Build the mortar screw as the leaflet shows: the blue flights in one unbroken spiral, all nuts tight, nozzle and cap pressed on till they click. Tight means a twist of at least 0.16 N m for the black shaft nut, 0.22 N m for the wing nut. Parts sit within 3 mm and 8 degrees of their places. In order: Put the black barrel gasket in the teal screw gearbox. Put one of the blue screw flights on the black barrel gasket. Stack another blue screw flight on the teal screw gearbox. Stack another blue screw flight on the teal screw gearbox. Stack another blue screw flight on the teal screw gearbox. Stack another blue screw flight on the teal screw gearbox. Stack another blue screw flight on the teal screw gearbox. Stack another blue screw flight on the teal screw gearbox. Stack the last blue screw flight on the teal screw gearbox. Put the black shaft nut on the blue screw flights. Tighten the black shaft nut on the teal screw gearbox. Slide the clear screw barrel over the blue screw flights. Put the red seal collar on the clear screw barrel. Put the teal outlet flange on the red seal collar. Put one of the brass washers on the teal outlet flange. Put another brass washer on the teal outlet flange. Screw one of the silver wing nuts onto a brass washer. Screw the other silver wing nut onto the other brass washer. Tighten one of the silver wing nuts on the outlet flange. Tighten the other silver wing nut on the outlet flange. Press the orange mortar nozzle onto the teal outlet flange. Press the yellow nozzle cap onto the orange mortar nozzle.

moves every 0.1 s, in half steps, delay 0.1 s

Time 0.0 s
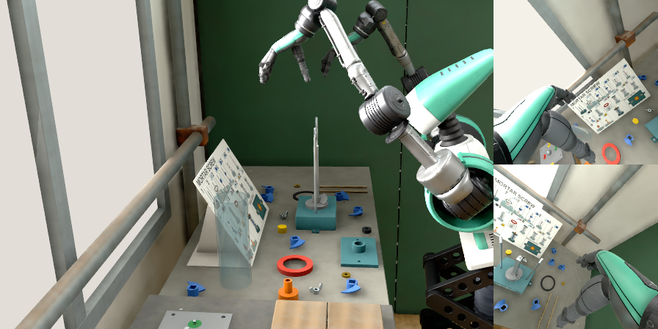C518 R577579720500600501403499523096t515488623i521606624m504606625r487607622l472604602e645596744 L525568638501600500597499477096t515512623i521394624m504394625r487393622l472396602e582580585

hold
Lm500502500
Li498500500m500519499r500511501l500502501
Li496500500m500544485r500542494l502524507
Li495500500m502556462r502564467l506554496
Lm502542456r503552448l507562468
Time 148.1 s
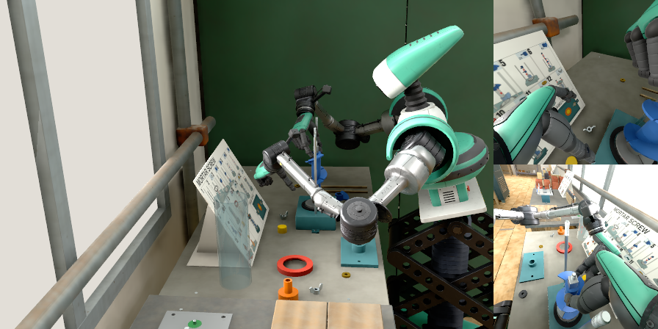C518 R549636688536587467435498424023t515521625i515572626m506545565r490542558l478541553e589649774 L519661680538584538570501429096t515512623i524394624m506394625r490460566l479461560e567651582

R500426498i500502499m500500506l501498505
R500404502t500499500m500499505r500500504
R502386518500500502500r500500502
R503386538r500500502l500500502
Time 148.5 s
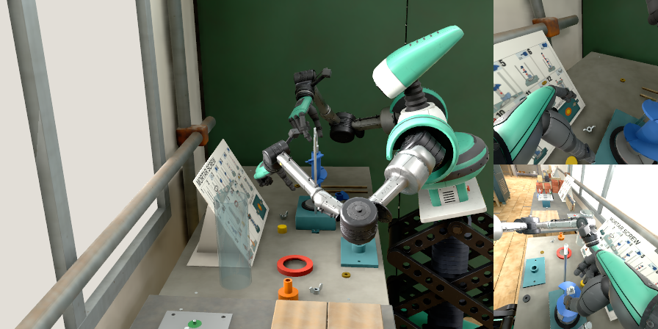C518 R549620689536587467435498424028t515518624i515576625m506544573r490541564l479539557e584641772 L519661680538584538570501429096t515512623i524394624m506394625r490460566l479461560e567651582

R503406573m500500501
R501440600498498500500l500500502e519466539
R496492616500494498500r500499501e543490562
R495542610499492496500e551518562
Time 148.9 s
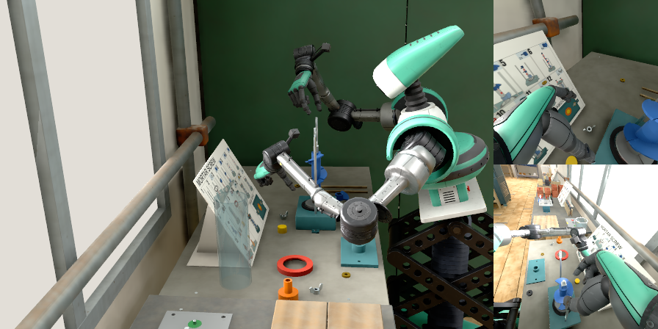C518 R550604708536587467436497423028t515517625i515576625m506543574r490541566l478539560e586629779 L519661680538584538570501429096t515512623i524394624m506394625r490460566l479461560e567651582

R499586586501492496500e555550553
R505612558501496496500
R508626535
R511630520
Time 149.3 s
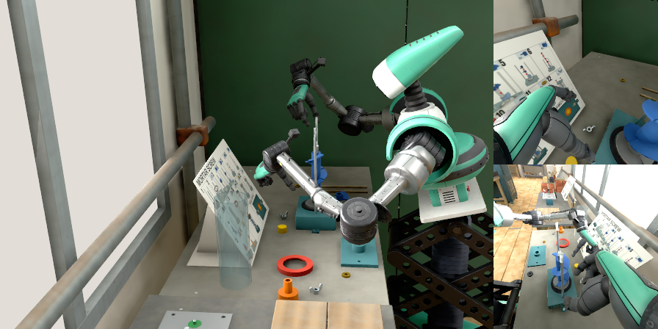C518 R550622721539586468438499421028t515517625i515576625m506543574r490540566l478539560e595638786 L519661680538584538571501429096t515512623i524394624m506394625r490460566l479461560e567651582

R513632511500502502500
R512628507500504502500
R513618503502504501500
R512604499502504501500
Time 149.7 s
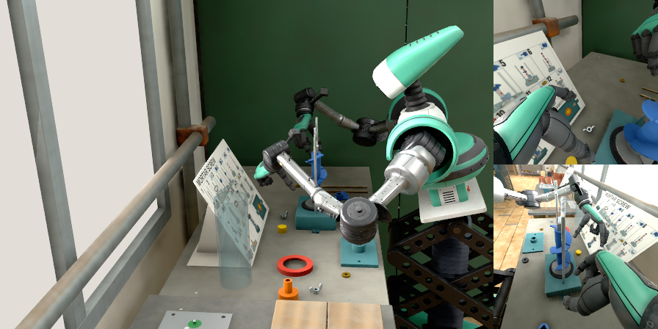C518 R552652724538587468436499423028t515517625i515576625m506543574r490540566l478539560e613654791 L519661680538584538571501429096t515512623i524394624m506394625r490460566l479461560e567651582

R510586498500504502500
R508566498500504502500
R506536499
hold
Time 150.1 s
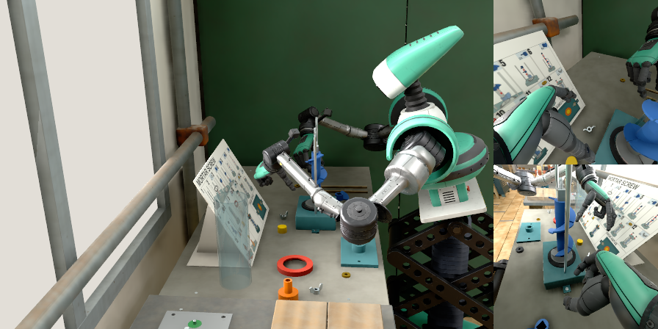C518 R554665723536587467435499424028t515517625i515576625m506543574r490540566l478539560e620658792 L519661680538584538571501429096t515512623i524394624m506394625r490460566l479461560e567651582

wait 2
L500498500
R500494500e500490500 L500492500e502496501
R500484500e501482498 L502484500e505490505
R500472500e504474493 L502474500e508480506
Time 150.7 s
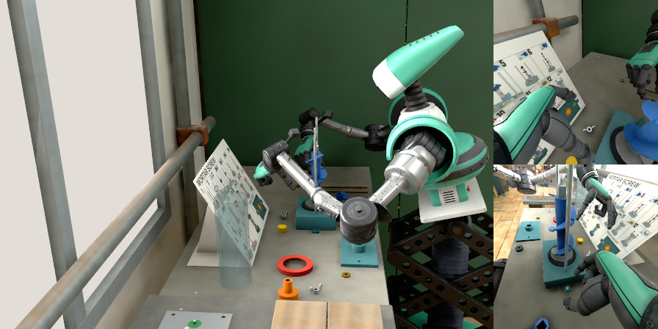C518 R554666723536587467435499424028t515517625i515576625m506543574r490540566l478539560e620658792 L519661680538584538570500429096t515512623i524394624m506394625r490460566l479461560e567651583

R502466500500500502500e506468490 L502466500500500502500e510470508
R502460500e508458490 L502458500e510460508
R502454500e506452490 L502452500e510456510
R502446500e504450489 L502446500e509452510
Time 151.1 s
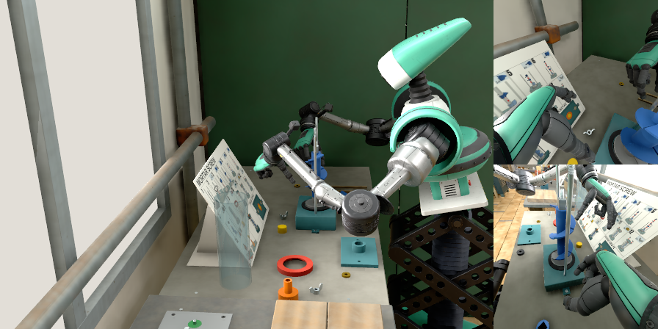C518 R554658723535588467435498424028t515517625i515576625m506543574r490540566l478539560e621651791 L519654680537585538570501429096t515512623i524394624m506394625r490460566l479461560e569645584

R502444500e502450489 L500444500e507452511
R500450500e504452491 L500450500e508454508
R500458500e506454490 L500458500e508456508
R500458500e506454490 L500458500e510456506
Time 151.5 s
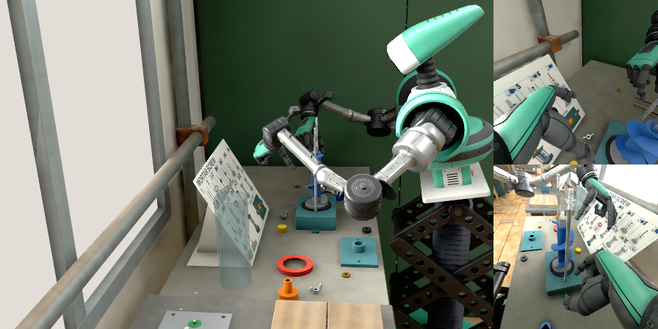C518 R554647723535588467435498424028t515517625i515576625m506543574r490540566l478539560e622641789 L520642680537585538570501429096t515512623i524394624m506394625r490460566l479461560e570636586

R500456500e506454490 L500456500e508454508
R500460500e506454492 L500458500e510456506
R500458500e506454492 L500458500e508456506
R500458500e504456493 L500460500e508456506
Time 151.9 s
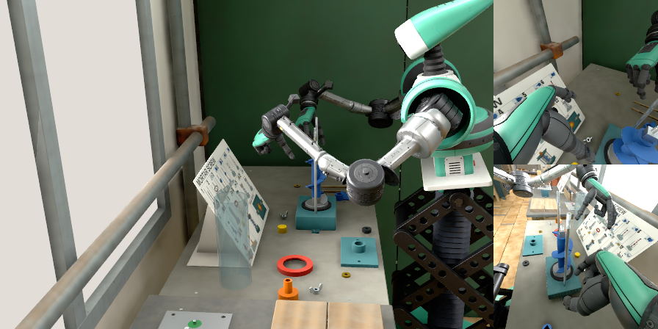C518 R554639723535588467435498424028t515517625i515576625m506543574r490540566l478539560e623631787 L519634680537585538570501429096t515512623i524394624m506394625r490460566l479461560e572626588

R500458500e504456493 L500460500e508458506
R502462500e506458492 L502460500e508458506
R500458500e504456493 L500456500e508456506
R500456500e504454493 L500456500e506456507
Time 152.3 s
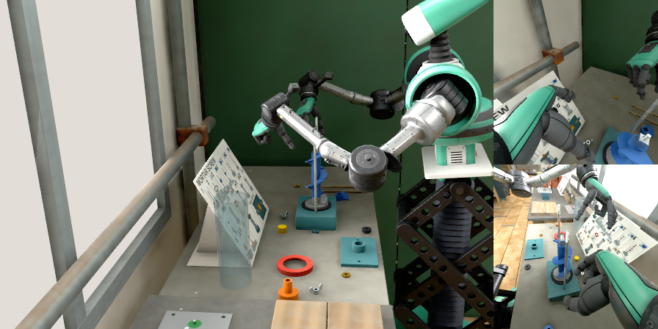C518 R554629723535588467435498424028t515517625i515576625m506543574r490540566l478539560e624620785 L520624680537584538570501429096t515512623i524394624m506394625r490460566l479461560e574615589

R500458500e504454493 L500460500e508456506
R500458500e504454493 L500458500e508456506
R500454500e503454493 L500454500e506454507
R500458500e503456493 L500458500e505456505
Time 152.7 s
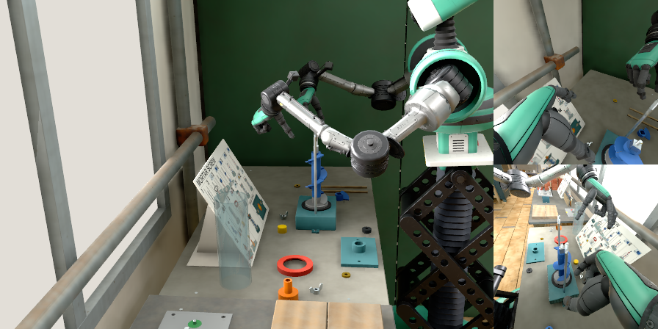C518 R554620723535588467435498424028t515517625i515576625m506543574r490540566l478539560e625610783 L519615680537585538570501429096t515512623i524394624m506394625r490460566l479461560e575606591

R500458500e503456493 L500458500e505456505
R500458500e503456493 L500458502e506456507
R500456500e503454493 L500456500e506456507
R500456500e503454493 L500456500e504456507
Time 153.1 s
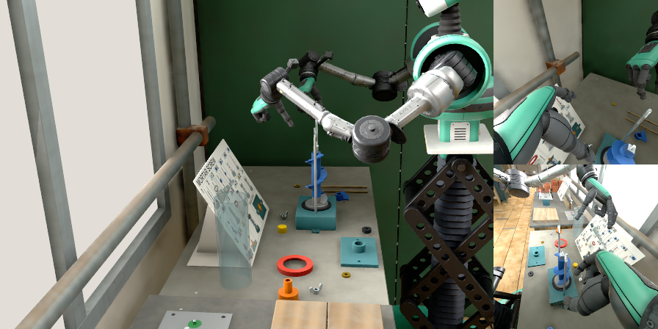C518 R554612723535588468435498424028t515517625i515576625m506543574r490540566l478539560e625603782 L519607680537585538570501429096t515512623i524394624m506394625r490460566l479461560e576599592

R500458500e503454495 L500458500e503456505
R500458500500500498500e503456495 L500460500500500498500e503456505
R500458500e501458494 L500458500e503458505
R500458500e501458494 L500456500e503458505
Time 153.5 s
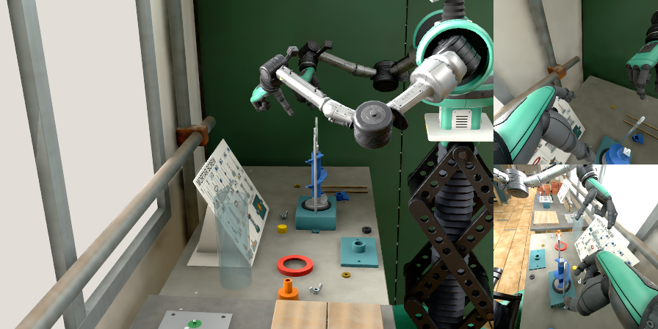C518 R554604723536588467435498424028t515517625i515576625m506543574r490540566l478539560e625594781 L519599680538584538570501429096t515512623i524394624m506394625r490460566l479461560e577590593

R500460500e503458495 L500460500e503460505
R500460500e503460495 L500462500e505460505
R500464500e503462495 L500466500e505462505
R500472500e505468495 L500472500e505470505
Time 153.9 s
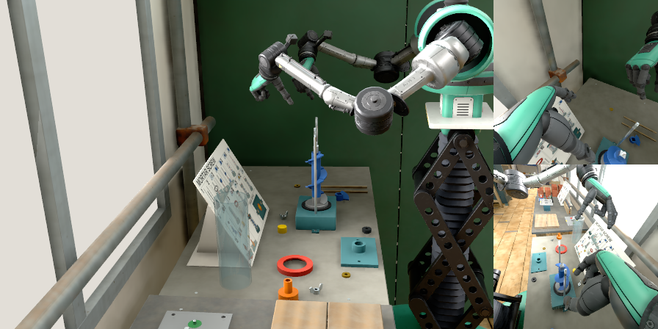C518 R554595723536587467435499424028t515517625i515576625m506543574r490540566l478539560e626585780 L519590680538584538570501429096t515512623i524394624m506394625r490460566l479461560e577581594

R500482500e503480497 L500482500e503482505
R500492500e501492498 L500492500e503494503
Re500502498
R500496500
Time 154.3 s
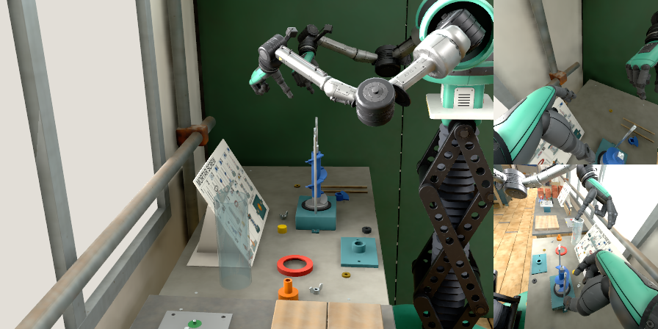C518 R554591723536587467435499424028t515517625i515576625m506543574r490540566l478539560e626581779 L519587680538584538570501429096t515512623i524394624m506394625r490460566l479461560e578577595

hold
hold
hold
hold
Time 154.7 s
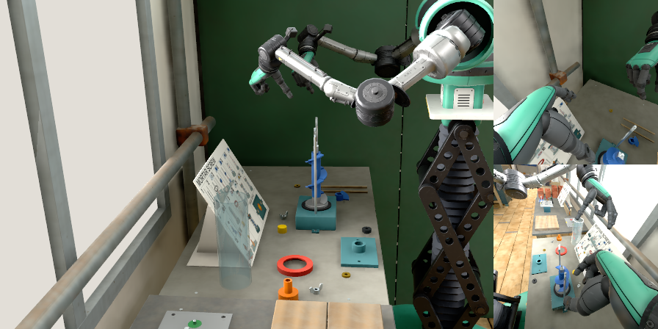C518 R554591723536587467435499424028t515517625i515576625m506543574r490540566l478539560e626581779 L519586680538584538570501429096t515512623i524394624m506394625r490460566l479461560e578577595

R502502500500502500500 Lt500496501i500502501m500501500
R507518503500510500500 Lt500490501i500510501m500506500
R512540506500520500500 Lt500485501i500515501m500512500
R519568510500534500500 Lt500487500i500513500m500512500
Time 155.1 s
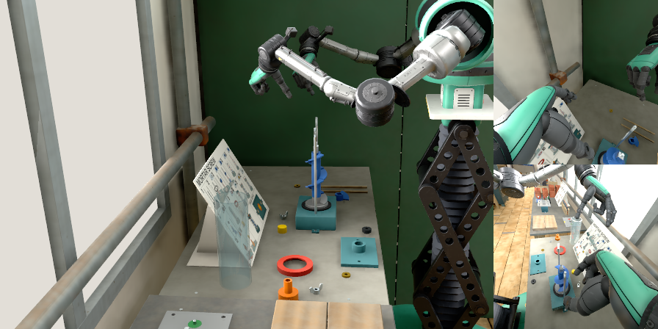C518 R554594723535587466431499427028t515517625i515576625m506543574r490540566l478539560e628582779 L519586680538584538570501429091t515505624i524401626m506397625r490460566l479461560e578577595

R525588511498544500500 Lt500488500i500510500m500512500
R531606511498554500500 Lt500487500i500512500m500512500
R536618512500558500500 Lt500488500i500512500m500512500
R536624512500562500500 Lt500494500i500506500m500512500
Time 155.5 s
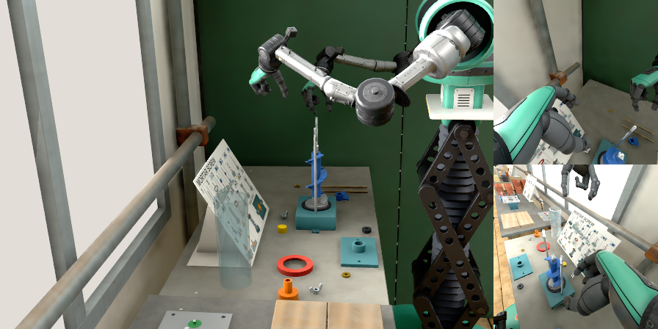C518 R559616726519587454409498459028t515517625i515576625m506543574r490540566l478539560e652588784 L519586680538584538570501429055t515487624i524419625m506415625r490460566l479461560e578577595

R536624512500562500500 Lt500497500i500505500m500505500
R535624510500562500500 Lt500498500m500505500
R535624510500562500500e592538452 Lt500497500m500501500r500500499l500500499
R535626508500562500500e592554419 Lt500499500m500502500r500499500l500501500
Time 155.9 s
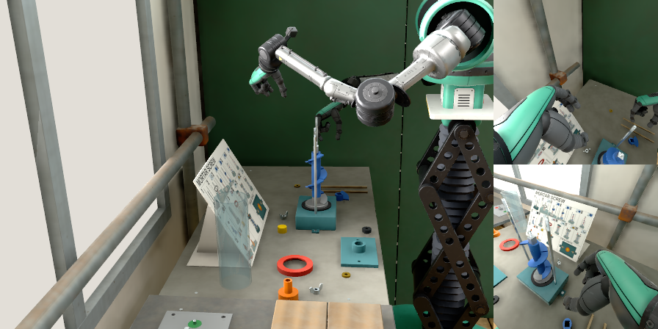C518 R565639728501586450400498496028t515517625i515576625m506543574r490540566l478539560e667591782 L519586680538584538570501429046t515484624i524423625m506422625r490460566l479461560e578577595

R535626508500562500500e587562388 Lt500498500i500501500m500501500
R533624509502558501500e576560367 Lt500499500i500500499r500500501l500500501
R530620507502554500500 Lt500499500i500499500
R524606505502544500500 Lt500501500i500499500
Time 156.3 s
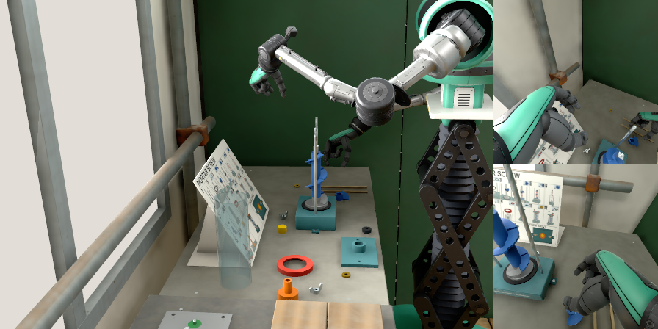C518 R571667730478586453409498541028t515517625i515576625m506543574r490540566l478539560e686604755 L519586680538584538570501429043t515482624i524424625m506423625r490460566l479461560e578577595

R517588502502532500500
R510566500502518500500
R504546499
R500524500502504500500
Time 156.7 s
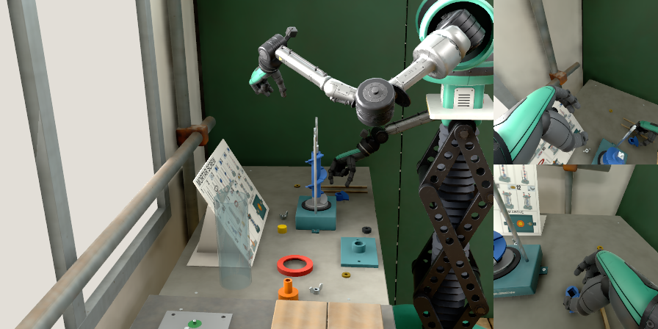C518 R574680730471586457416498554028t515517625i515576625m506543574r490540566l478539560e688608742 L519586680538584538570501429045t515483624i524423625m506424625r490460566l478461560e578577595

hold
hold
hold
hold
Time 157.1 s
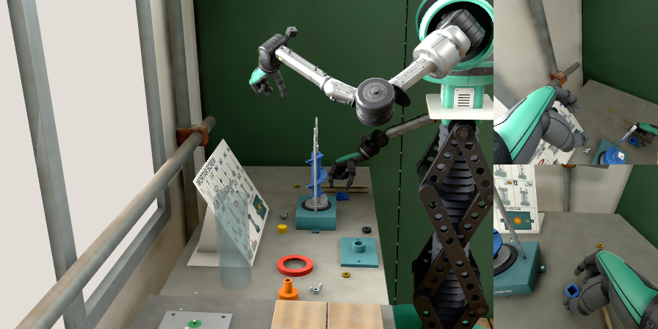C518 R574682730471586458416498555028t515517625i515576625m506543574r490540566l478539560e687608740 L519586680538584538570501429045t515483624i524423625m506424625r490460566l478461560e578577595

hold
R500506500
R498516500498498499500
R498530500
R500538502
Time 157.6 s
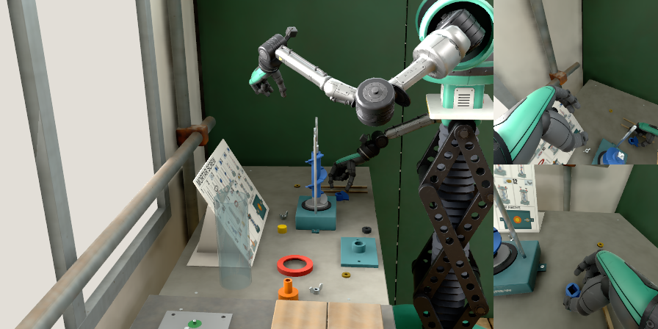C518 R573684730471586458416499554028t515517625i515576625m506543574r490540566l478539560e686609740 L519586680538584538570501429045t515483624i524423625m506424625r490460566l478461560e578577595

R502534500
R500522500
R500510500
hold
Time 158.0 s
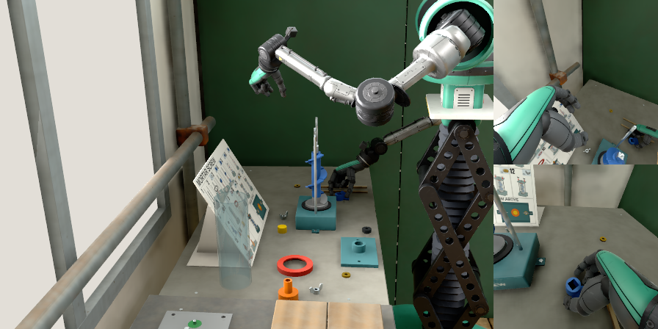C518 R573691730472586457416499554028t515517625i515576625m506543574r490540566l478539560e683610741 L519586680538584538570501429045t515483624i524423625m506424625r490460566l478461560e578577595

hold
R500500500t500503500i500498500
Rt500506500i500496500
Ri500496500
Rt500505500i500496500
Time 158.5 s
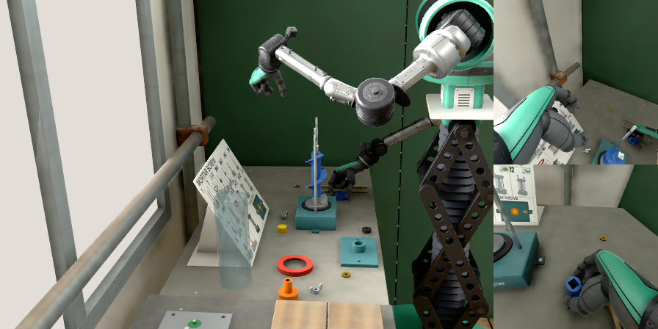C518 R573691730472586457416499554023t515521625i515574625m506543574r490540566l478539560e683610741 L519586680538584538570501429045t515483624i524423625m506424625r490460566l478461560e578577595

Rt500505500i500496500
Rt500505500i500496500
Rt500505500i500496500
Rt500505499i499496500
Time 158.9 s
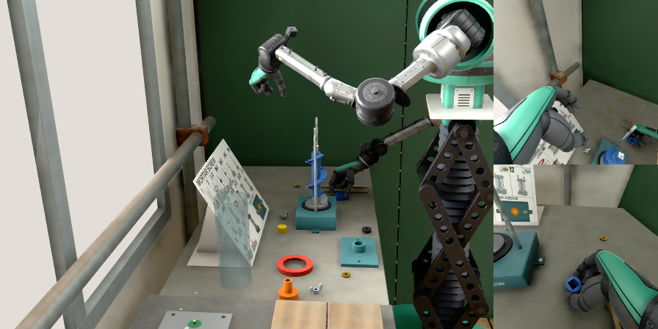C518 R573691730472586457416499554016t515526625i515570625m506543574r490540566l478539560e683610741 L519586680538584538570501429045t515483624i524423625m506424625r490460566l478461560e578577595

Rt500501499i499500500
Rt500505498i500496499m500500499r500500499l500500499
Rt500508498i501493498m500500497r500500497l501500497
hold
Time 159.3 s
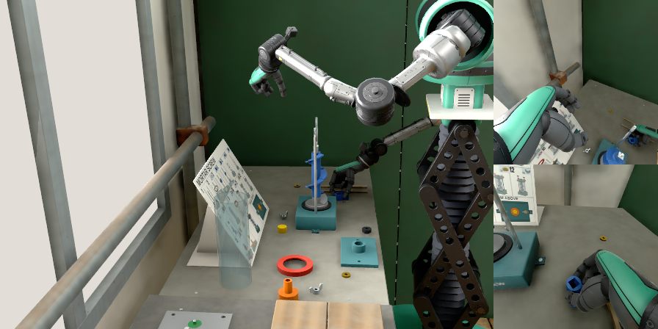C518 R573691730472586457416499554014t515527624i515569625m506543574r490540566l478539560e683610741 L519586680538584538570501429045t515483624i524423625m506424625r490460566l478461560e578577595

Rt501507499m500500497r500500497
Rm500500497r500500497l501500497
Rm500500497
R500496500m500500497r500500497
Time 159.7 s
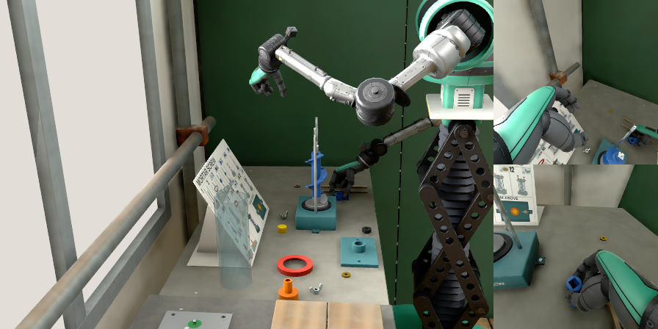C518 R573691730472586457416499554013t515528624i515568625m506543570r490540562l479539556e683610741 L519586680538584538570501429045t515483624i524423625m506424625r490460566l478461560e578577595

R500478500m500500497r500501497l500501498
R500456500
R498426500500502502500m500501498
R496402499500504500500m500501498r500501499l500501499
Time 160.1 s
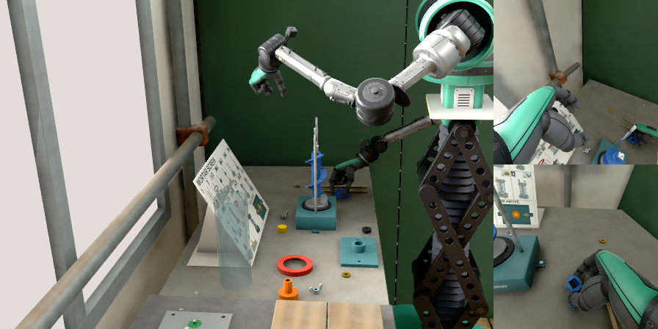C518 R573687730472586457416499554013t515528624i515568625m506543566r490540559l479540553e685609741 L519586680538584538570501429045t515483624i524423625m506424625r490460566l478461560e578577595

R493382497500506500500
R491372498500506500500
R489368498500506500500r500501499e517494492
R487368497500508500500e504500493
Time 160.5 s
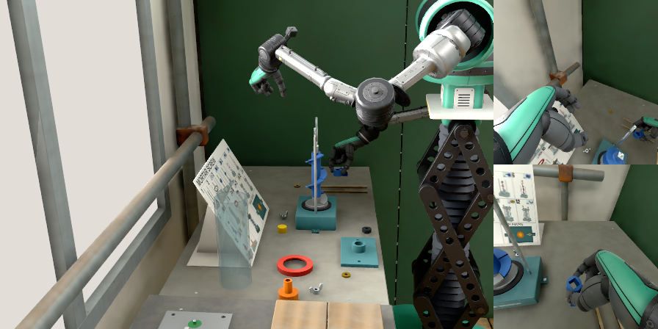C518 R572664731470586459418499557014t515528624i515568625m506544564r490541558l479541553e691607738 L519586680538584538570501429045t515483624i524423625m506424625r490460566l478461560e578577595

R487368495500508500500e493504504
R485368489500508500500e479508515
R483368481500508500500e463514507
R482370473500508500500e443520509
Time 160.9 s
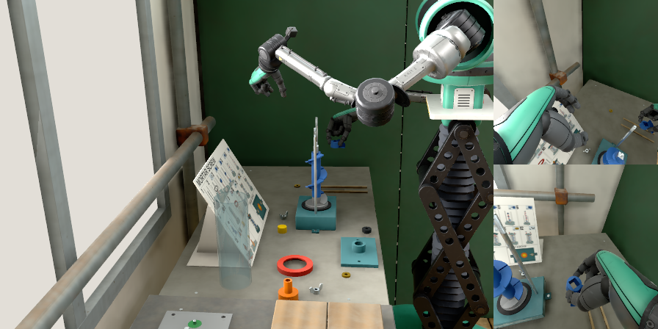C518 R570637730467586461421499562014t515528624i515568625m506544564r490542558l479541552e691607738 L519586680538584538570501429045t515483624i524423625m506424625r490460566l478461560e578577595

R479374462500508498500e419524513
R473382447500508498500e394522520
R468400423500508500500e373516519
R463422404500508500500e363508509
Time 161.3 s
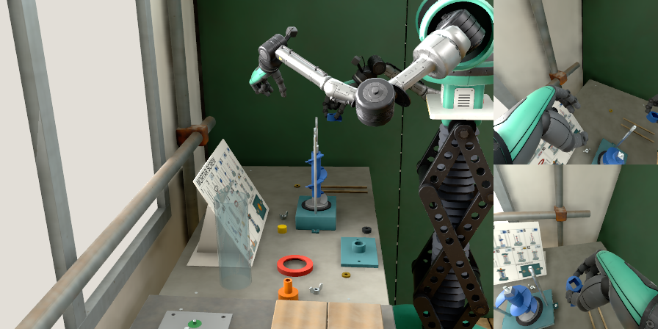C518 R566612722465586463426499567014t515528624i515568625m506544564r490542558l479541552e676612740 L519586680538584538570501429045t515483624i524423625m506424625r490460566l478461560e578577595

R460450388500510500500e359498504
R458478380500514500500e365486494
R458518389500526498500e401488461
R458548409500536498500e443494429
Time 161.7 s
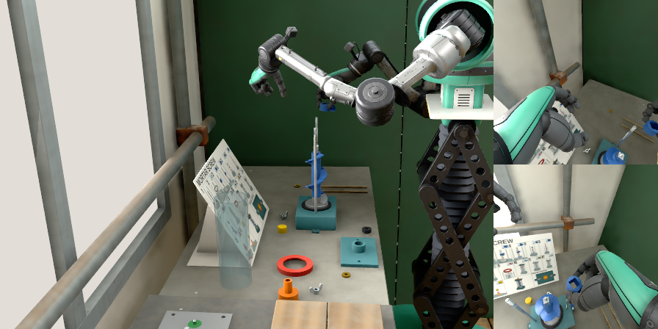C518 R558600701462586466431499572014t515528624i515568625m506544564r490542558l479541552e648611742 L519586680538584538570501429045t515483624i524423625m506424625r490460566l478461560e578577595

R470568443500538500500e483500434
R482574477500534502500e506504462
R492564500499524502500
R497546505
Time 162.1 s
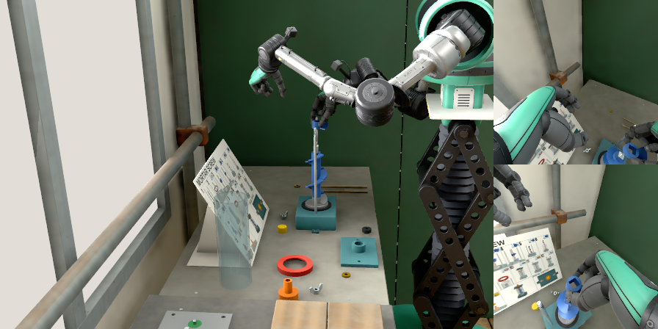C518 R550613688455586476452499587014t515528624i515568625m506544564r490542558l479541552e641611730 L519586679538584538570501429045t515483624i524423625m506424625r490460566l478461560e578577595

R501524504
R500508502500500498500
Rt499506499
hold
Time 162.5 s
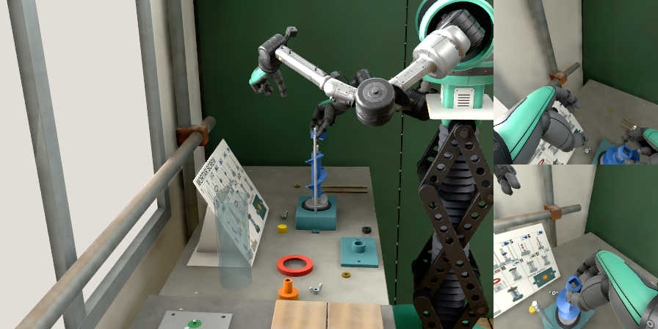C518 R550619689454586478456499590014t515528624i515568625m506544564r490542558l479541552e643612730 L519586680538584538570501429045t515483624i524423625m506424625r490460566l478461560e578577595

R502500500
R502504500500498500500
R500508498500494500500t501507498
R500510498498492500500
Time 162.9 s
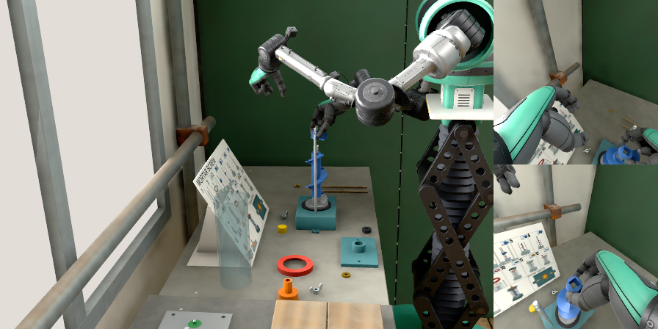C518 R550619689454586477456500590014t513528625i515568625m506544564r490542558l479541552e643612730 L519586680538584538570501429045t515483624i524423625m506424625r490460566l478461560e578577595

R500510498498492500500
R502510500
R500510500
R500510500
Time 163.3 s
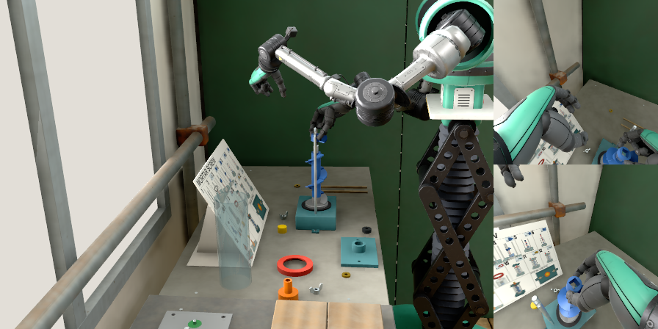C518 R550622688455586475451500587014t513528624i515568625m506544564r490542558l479541552e644612731 L519586680538584538570501429045t515483624i524423625m506424625r490460566l478461560e578577595

R500510500
R500510500
R500510500t502506499
R500512500
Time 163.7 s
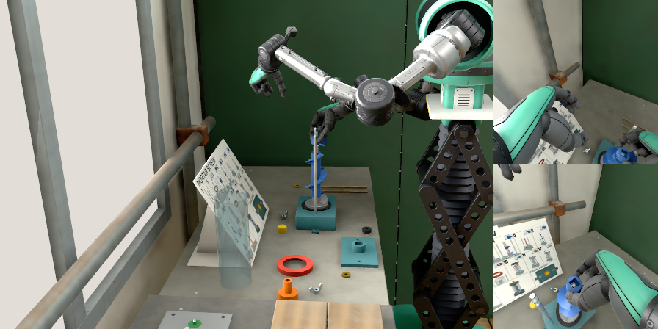C518 R549624688455586475451500587014t513528624i515568625m506544564r490542558l479541552e645612732 L519586680538584538570501429045t515483624i524423625m506424625r490460566l478461560e578577595

R502512500
R502512500
R500510500
R500506500
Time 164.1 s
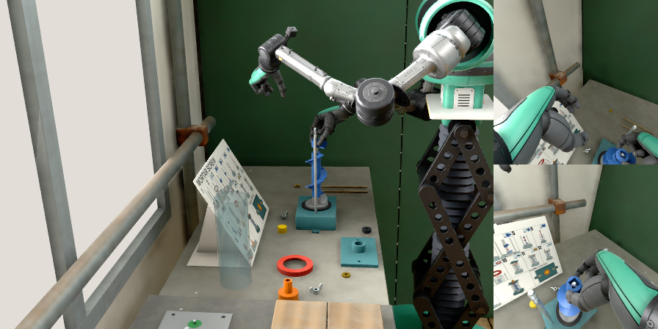C518 R550627688455586475451500587014t515528624i515568625m506544564r490542558l479541552e646612732 L519586680538584538570501429045t515483624i524423625m506424625r490460566l478461560e578577595

hold
hold
R500508500
R500518500
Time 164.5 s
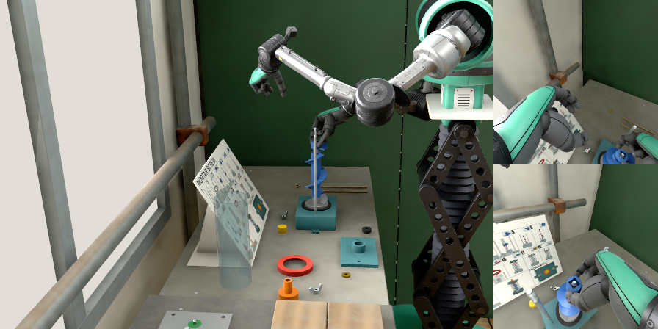C518 R549628688455586475451500587014t515528624i515568625m506544564r490542558l479541552e646612732 L519586680538584538570501429045t515483624i524423625m506424625r490460566l478461560e578577595

R500518500
R500508500
hold
R500500500
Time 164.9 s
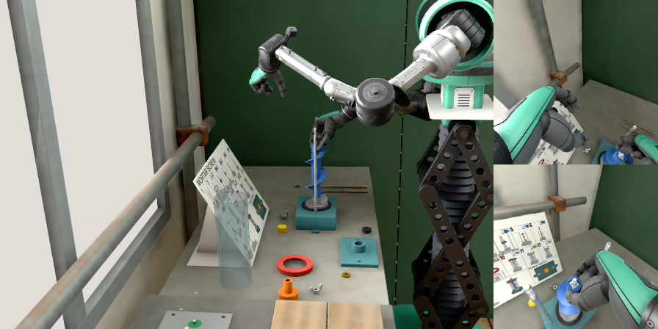C518 R549631688455586475451500587014t515528624i515568625m506544564r490542558l479541552e647612732 L519586680538584538570501429045t515483624i524423625m506424625r490460566l478461560e578577595

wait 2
R500500500t501503499i501497499
Rt499500500i500499500
Rt500499500i500501500
R500498500t500498500i500502500
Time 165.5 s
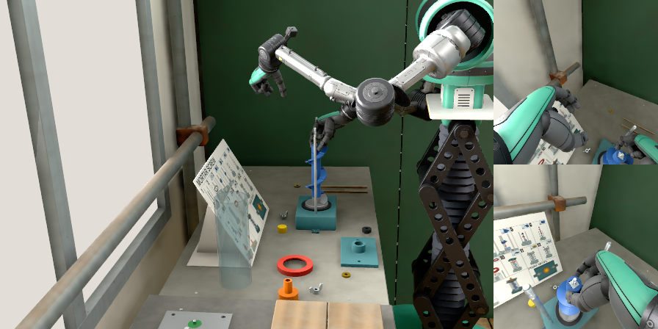C518 R549631688455586475451500587016t514527624i515569625m506544564r490542558l479541552e647612732 L519586680538584538570501429045t515483624i524423625m506424625r490460566l478461560e578577595

R500496500t500498500i500502500
R502494500t500497500i500503500e496498507
R511482502t501493500i500505500m500499504r500500502l500499502
R525468502i500504500m500500506r500500504l501498503 L502502500500498500500
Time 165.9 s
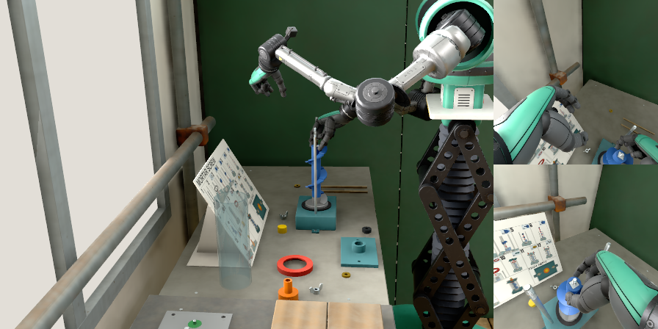C518 R550629688455586475451500587021t514523624i515573625m506544565r490542558l479541553e647612733 L519586680538584538570501429045t515483624i524423625m506424625r490460566l478461560e578577595

R552456502m500499507r500499503l500499505 L503520497499488502500
R573450506500502500500t500498500m500500506 L508540492495476505500
R572446528501514498500r500500502l500500503 L520564481490460510500
R552450558505524495500r500500502e514502507 L534580470485446514500
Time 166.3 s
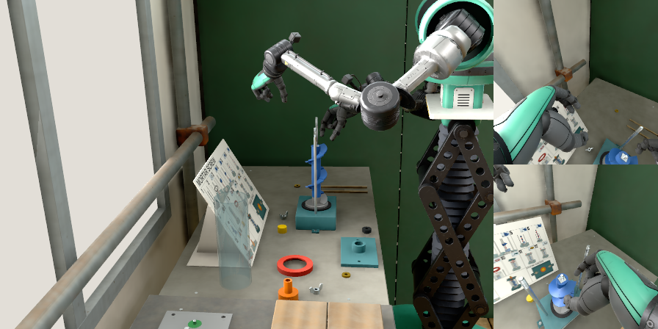C518 R561621689455586475452500588026t515519624i515575625m506543573r490541561l478540557e651613734 L520592679531586540578501438045t515483624i524423625m506424625r490460566l479461560e581579592

R510482586506514488500m500500501l500500502e501498531 L555586454481438515500
R471520603508492482500r500500502e499492560 L571580444476438514500
R453556607510466479500e508484588 L585568439474444510500
R453576599510446479500r500500502 L591558440471452507500
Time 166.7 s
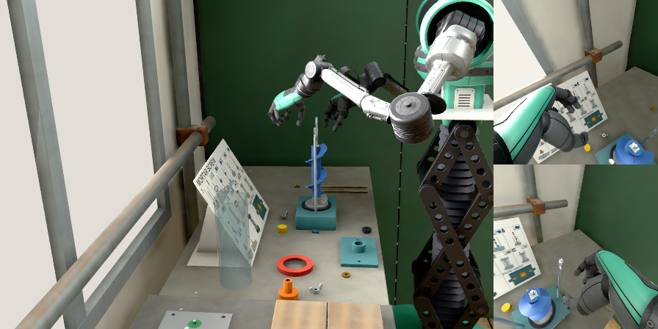C518 R562620707462590480455501589026t515518624i515575625m506543574r490541564l478539559e654613740 L531609668505594535597504475045t515483624i524423625m506424625r490460566l479461560e596584577

R458590592510438479500l501500500 L598556444470458503500
R460592585512438483500r500499501 L599558450471462499500
R460592583515444486500r500499501 L597568459472464496500
R460594583516452488500 L592582471472466494500
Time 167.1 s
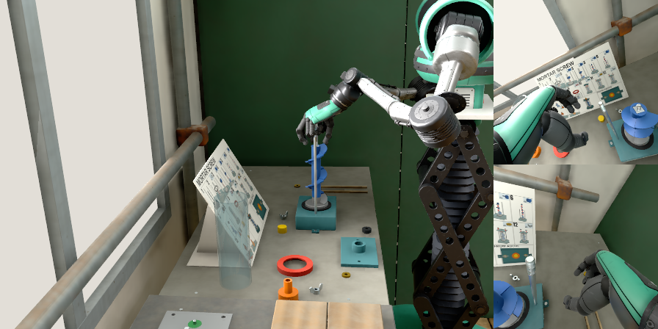C518 R554639725485596477422503563026t515518624i515575625m506543574r490541565l479539559e656607760 L550620656495599516600505503045t515483624i524423625m506424625r490460566l479461560e608585570

R460594585514464491500 L585594486473468492500
R463592587515474492500e476478530 L578602498475470489500
R465592586516484496500e471484515 L571608506477470489500
R463590589516492498500 L566610511479472490500
